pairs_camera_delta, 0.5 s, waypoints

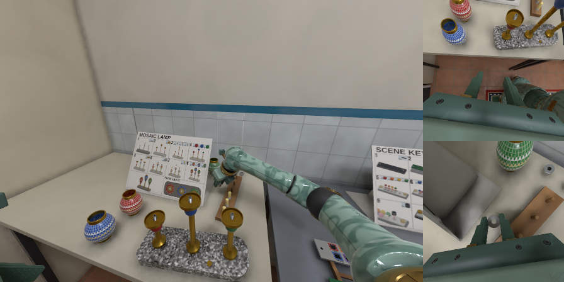R 35 201 674, -27 67 70, 83 -20 51, 25. L -289 235 234, 23 66 72, 89 15 -42, 45. Base. Head -36 20. Camera 481, 0 -94 -34

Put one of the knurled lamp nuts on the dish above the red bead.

R: position x=-64 y=-56 z=-141 rotation rx=-0.4 ry=+4.5 rz=+1.9 grip=-25 | L: position x=+0 y=+0 z=+0 | base forward=+0 left=+0 turn_left=+0.0 | head pan=+0.1 tilt=+0.0
